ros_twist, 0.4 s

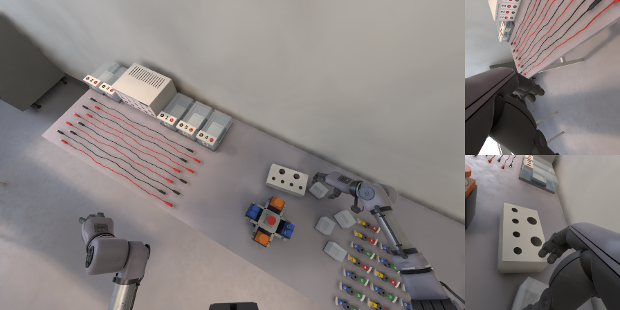R 356 -407 108, -8 11 -99, 80 61 1, 74, tips 15 2 124, 25 91 125, 5 91 126, -11 40 66, -27 37 59. L 189 449 262, -34 69 -63, -94 -21 27, 96, tips 15 12 123, 26 -105 124, 5 -106 125, -16 -106 122, -40 -102 103. Base. Camera 216 -2 917, 36 -1 -93, -3 -100 0

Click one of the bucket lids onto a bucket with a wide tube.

right_twist: {linear: {x: 0.014, y: -0.031, z: -0.026}, angular: {x: -0.18, y: -0.14, z: 0.16}}
right_gripper: {position: 0.074}
right_thumb: {thumb_x: 0.000, thumb_y: 0.000, thumb_z: 0.000}
right_index: {index_x: 0.000, index_y: 0.000, index_z: 0.000}
right_middle: {middle_x: 0.000, middle_y: 0.000, middle_z: 0.000}
right_ring: {ring_x: 0.000, ring_y: 0.000, ring_z: 0.000}
right_little: {little_x: 0.000, little_y: 0.000, little_z: 0.000}
left_twist: {linear: {x: 0.000, y: 0.000, z: 0.000}, angular: {x: 0.00, y: 0.00, z: 0.00}}
left_gripper: {position: 0.096}
left_thumb: {thumb_x: 0.000, thumb_y: 0.000, thumb_z: 0.000}
left_index: {index_x: 0.000, index_y: 0.000, index_z: 0.000}
left_middle: {middle_x: 0.000, middle_y: 0.000, middle_z: 0.000}
left_ring: {ring_x: 0.000, ring_y: 0.000, ring_z: 0.000}
left_little: {little_x: 0.000, little_y: 0.000, little_z: 0.000}
cmd_vel: {linear: {x: 0.000, y: 0.000}, angular: {z: 0.000}}
